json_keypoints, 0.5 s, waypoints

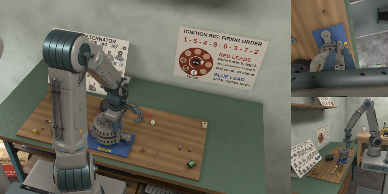R 375 -25 163, 0 -1 -100, -99 15 0, 19. Base. Camera -416 -314 1087, 73 17 -67, 26 -96 4
{"arm": {"points": [374.9, -23.9, 282.9, 393.9, -27.6, 162.9, 355.5, -21.7, 162.9]}, "base": [0.0, 0.0, 0.000]}

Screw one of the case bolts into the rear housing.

{"arm": {"points": [375.1, -23.8, 282.7, 386.2, -8.8, 162.6, 363.5, -40.2, 162.8]}}
